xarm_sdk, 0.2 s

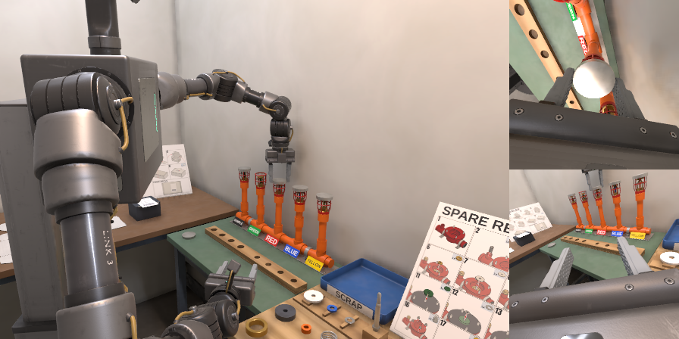R 333 -3 186, 31 95 0, 95 -31 0, 66. L 538 532 265, 0 0 -100, 100 0 0, 58. Base. Camera 268 -837 668, 12 96 -25, 99 -12 1
right.set_servo_cartesian([333.1, -2.8, 185.6, -19.0, -89.7, -88.9])
right.set_gripper_position(513)
left.set_servo_cartesian([537.5, 532.4, 265.5, 179.8, -0.1, 89.8])
left.set_gripper_position(445)
base.move(0.0, 0.0, 0.0)

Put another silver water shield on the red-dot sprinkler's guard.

right.set_servo_cartesian([333.2, -2.9, 185.5, -7.7, -89.7, -100.2])
left.set_servo_cartesian([537.5, 532.0, 264.4, 179.8, -0.1, 89.8])
left.set_gripper_position(368)
